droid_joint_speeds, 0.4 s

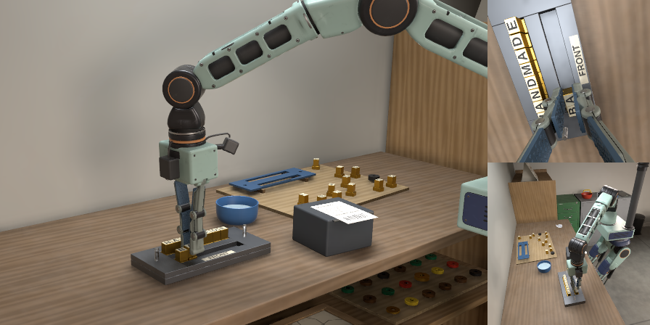R joints -61 60 -18 63 15 62 134, 423 493 855, 0 -6 -100, -100 -2 0, 14. Torso joints 354. Base. Camera -521 1166 1298, 74 -62 -25, -64 -77 2

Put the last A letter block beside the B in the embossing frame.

[0.00, 0.02, 0.00, 0.00, 0.00, -0.01, 0.00, 0.95, 0.000, 0.000, 0.000, 0.000]
